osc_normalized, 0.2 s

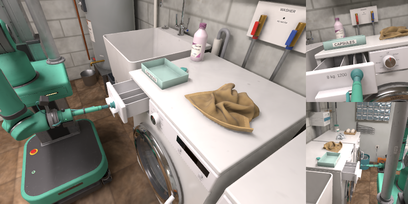R 355 332 807, 1 99 -12, 100 -1 1, 40. Camera 874 220 1237, -67 39 -63, 49 87 1

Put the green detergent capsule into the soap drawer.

[-0.007, -0.016, 0.184, -0.123, -0.093, -0.017, -1.00]
